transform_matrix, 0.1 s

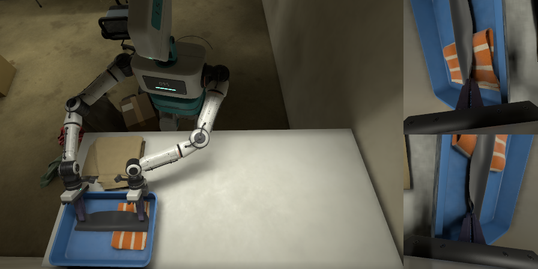R 760 -276 847, 65 14 -75, 73 16 66, 3. L 696 4 857, 64 14 -76, -74 -16 -65, 3. Base. Camera 747 356 1869, -46 -15 -88, -22 97 -5
right matrix: -0.216 0.732 0.646 0.760 0.976 0.163 0.142 -0.276 -0.001 0.661 -0.750 0.847; gripper: 0.003
left matrix: 0.215 -0.740 0.637 0.696 -0.977 -0.164 0.139 0.004 0.001 -0.652 -0.758 0.857; gripper: 0.003
base: 0.000 0.000 0.000

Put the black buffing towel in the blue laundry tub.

right matrix: -0.216 0.737 0.640 0.761 0.976 0.160 0.145 -0.276 0.004 0.656 -0.755 0.848; gripper: 0.013
left matrix: 0.216 -0.740 0.637 0.698 -0.976 -0.165 0.139 0.005 0.002 -0.652 -0.758 0.858; gripper: 0.013
